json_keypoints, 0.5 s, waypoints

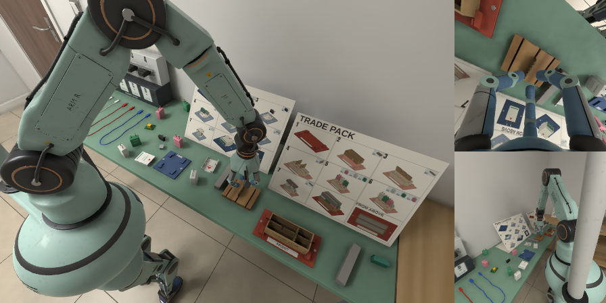R 331 -329 921, 0 0 -100, -1 100 0, 24, tips 0 -20 146, 17 10 146, -17 10 147. Base. Camera -69 -494 1537, 59 34 -73, 52 -86 2
{"arm": {"points": [331.8, -329.4, 1040.7, 331.5, -351.3, 920.7, 331.0, -307.5, 920.7], "thumb": [0.0, -20.0, 146.4], "index": [17.3, 9.7, 146.2], "middle": [-17.2, 9.9, 146.7]}, "base": [0.0, 0.0, 0.000]}

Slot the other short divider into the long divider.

{"arm": {"points": [332.4, -330.9, 1002.0, 331.4, -352.0, 881.8, 331.2, -307.8, 882.2], "index": [17.5, 9.7, 146.2], "middle": [-17.7, 10.5, 146.7]}, "base": [-0.2, 0.2, 0.000]}
